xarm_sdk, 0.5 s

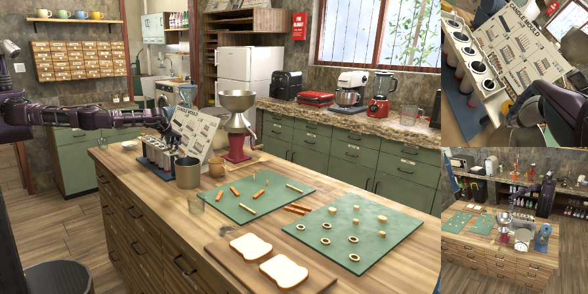R 625 -437 1054, 0 -1 -100, 93 37 0, 0, tips 8 24 107, 15 27 98, 5 47 106, -8 34 55, -18 33 50. Base. Camera 7 -1658 1537, 56 76 -33, 81 -59 -1
arm.set_servo_cartesian([625.2, -436.9, 1053.6, -180.0, 0.5, 111.4])
arm.set_gripper_position(5)
arm.move_thumb(8.2, 23.7, 106.6)
arm.move_index(15.3, 26.8, 97.7)
arm.move_middle(4.7, 46.8, 105.8)
arm.move_ring(-8.4, 34.2, 55.2)
arm.move_little(-17.6, 33.2, 49.9)
base.move(0.0, 0.0, 0.0)

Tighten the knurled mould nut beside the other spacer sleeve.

arm.set_servo_cartesian([633.3, -413.5, 1043.8, -179.8, -0.5, 91.9])
arm.set_gripper_position(0)
arm.move_thumb(12.2, 39.9, 103.5)
arm.move_index(21.0, 42.1, 103.8)
arm.move_middle(4.7, 43.9, 104.5)
arm.move_ring(-8.4, 34.2, 52.7)
arm.move_little(-17.7, 33.2, 47.4)
base.move(-0.1, -0.1, -0.1)
